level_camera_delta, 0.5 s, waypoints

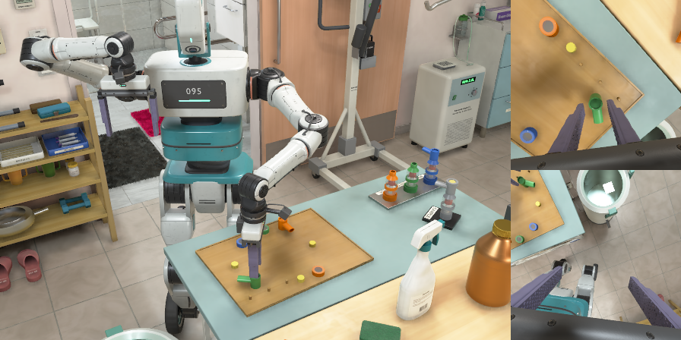R -376 669 1412, 0 100 0, -100 0 4, 128. L -20 956 1132, 0 100 0, -14 0 -99, 44. Base. Camera 1030, -1 50 87, 100 2 0

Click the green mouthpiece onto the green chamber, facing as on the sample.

R500500500500501500500 L501541500500500500500 B500500500
